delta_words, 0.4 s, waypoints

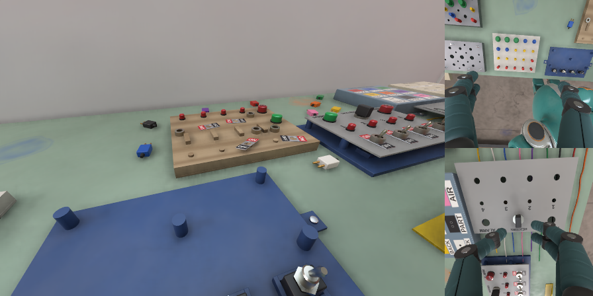R 652 64 353, 1 100 0, 30 0 -95, 40, tips 0 -29 146, 12 28 147, -12 28 147. L -360 -210 4, 0 100 0, 95 0 30, 126, tips 0 75 145, 12 -74 147, -12 -74 147. Base. Head -18 33. Camera 181, 0 54 84, 100 0 0

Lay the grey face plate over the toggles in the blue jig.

R down 9 away 1t500500500i500500500m500500500 L away 1 B500500500 E500499
